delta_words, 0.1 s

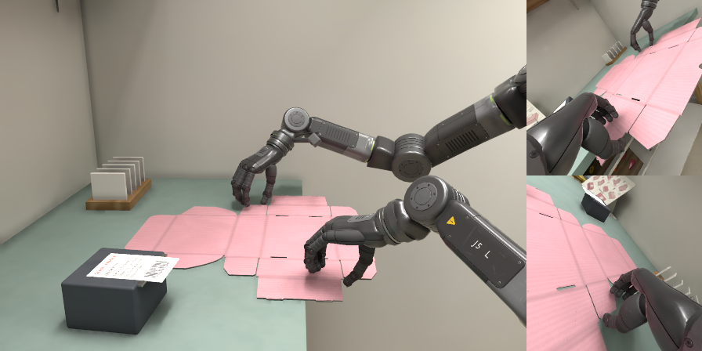R -22 380 1096, -14 98 -10, -79 -18 -59, 39, tips 14 20 125, 21 74 126, 4 74 125, -12 75 122, -27 77 109. L 120 379 728, -26 95 17, 79 31 -53, 40, tips 15 -19 124, 21 -74 126, 4 -74 125, -12 -75 122, -27 -77 109. Base. Camera 1200, 0 28 96, 100 1 0

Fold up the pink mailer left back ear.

R down 2 near 1 tipaway 0 open 2t504497500i500500500m500499500r500500500l500500500 L up 18 near 2t500500500i500500500m500501500r500500500l500501500 B500500500
